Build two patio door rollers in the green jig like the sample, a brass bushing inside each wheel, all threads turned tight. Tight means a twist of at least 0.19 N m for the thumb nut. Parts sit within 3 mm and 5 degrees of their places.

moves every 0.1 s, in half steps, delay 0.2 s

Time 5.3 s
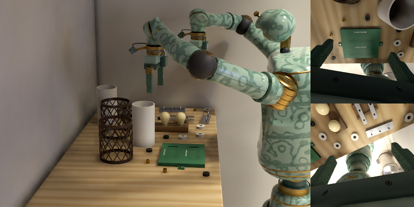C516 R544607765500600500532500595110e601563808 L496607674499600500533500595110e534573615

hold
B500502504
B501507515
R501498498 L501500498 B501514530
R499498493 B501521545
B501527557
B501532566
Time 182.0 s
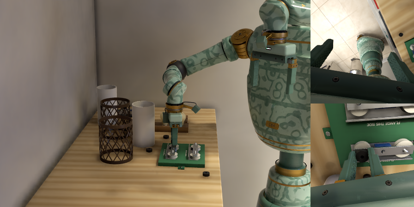C516 R515664679500600500510500401034e520607752 L578580570499600500436500577110e649541579

R502496501498380499500
R501496503500376500500
R499498502500376500500
R500498500500376500500
R500498500500376500500
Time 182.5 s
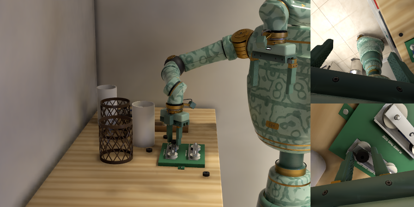C516 R515663680500600500587500451034e517600752 L578580570499600500436500577110e649541579

R500498500500376500500
R500498500501376498500
R502498501501378498500
R502500501501378498500
R502500501500378500500
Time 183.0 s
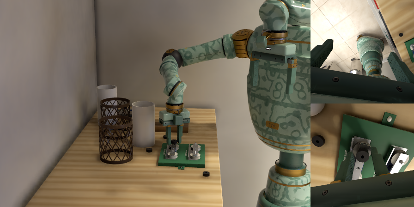C516 R515663679500600500583500556034e515593750 L578580570499600500436500577110e649541579

R500498500500378500500
R500498500500376500500
R500498500501376498500
R500498500501376498500
R500498500500378500500
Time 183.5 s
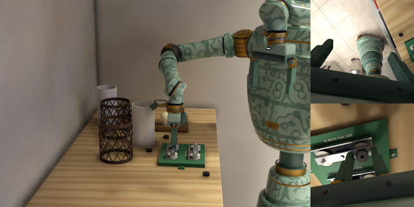C516 R515663679500600500486500599034e513587749 L578580570499600500436500577110e649541579

R502500501500386500500
R502500501500426500500
R502500501500470500500
hold
hold
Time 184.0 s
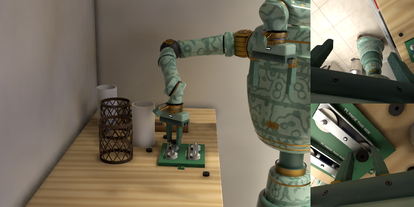C516 R515663679500600500421500561034e513584748 L578580570499600500436500577110e649541579

R500498500500550500484
R500500500500600500500
R500502500500622500500
R502502501500624500500
R502502501500624500500
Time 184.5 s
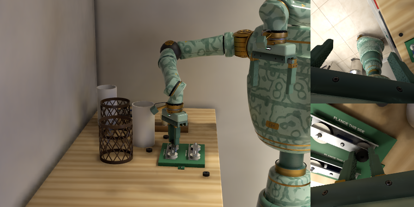C516 R515663679500600500476500597024e513586748 L578580570499600500436500577110e649541579

R502502501500624500493
R500502500500624500504e507532510
R500502500500626500500
R499502502499624502500
R499502502499622502500
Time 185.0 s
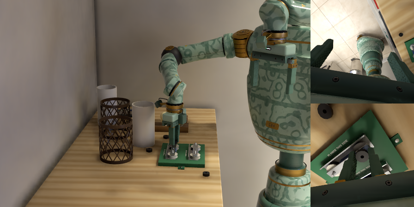C516 R515663679500600500576500564024e515593750 L578580570499600500436500577110e649541579

R500502500500624500500
R500502500500624500500
R502502501499622502500
R502502501499624502500
R502502501500624500500
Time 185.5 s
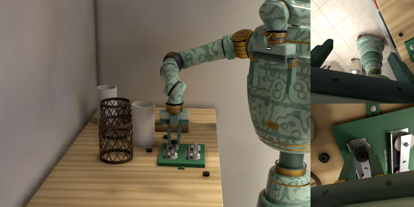C516 R515663679500600500596500471024e516599751 L578580570499600500436500577110e648541579

R500502500500624500500
R500502500500624500500
R502502501500616500500
R501502503502574501500
R501502503502520501510
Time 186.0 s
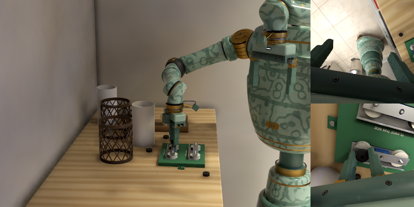C516 R515663679500600499511499401024e519606752 L578580570499600500436500577110e648541579

R499502502500456500500
R500500500500404500500
R500496500500380500500
R502496501500376500500
R502498501500376500500
